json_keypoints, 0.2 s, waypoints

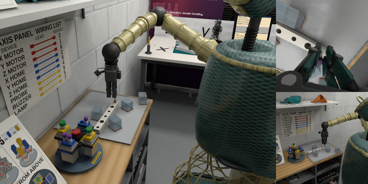R 640 -43 93, 0 0 -100, 21 -98 0, 14. Camera 276 907 653, 20 -86 -48, -97 -24 3
{"arm": {"points": [639.9, -42.9, 212.7, 636.9, -26.8, 92.6, 643.9, -59.9, 92.8]}}

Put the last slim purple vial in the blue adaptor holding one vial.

{"arm": {"points": [640.1, -43.4, 221.5, 637.5, -29.5, 101.4, 643.6, -58.0, 101.5]}}
